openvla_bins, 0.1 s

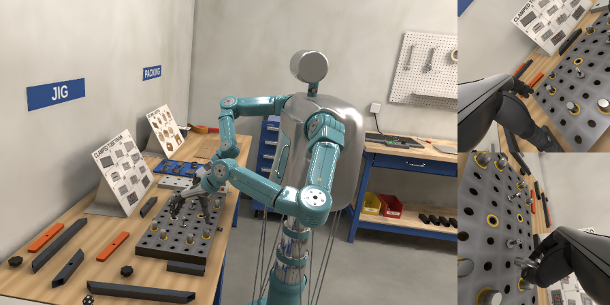R -133 158 1509, -35 78 51, -75 9 -65, 9, tips 15 30 124, 16 63 125, 7 44 63. L -125 214 1149, -10 95 30, 95 18 -25, 96, tips 15 12 123, 21 -106 124, 4 -106 125. Base. Camera 733, 10 -95 -30

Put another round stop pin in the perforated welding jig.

130 132 121 139 117 133 0 128 128 128 128 128 128 128 128 128 128 128 128 128 128 128 255 128 128 128 128 128 128 128 128 128 128 128 128
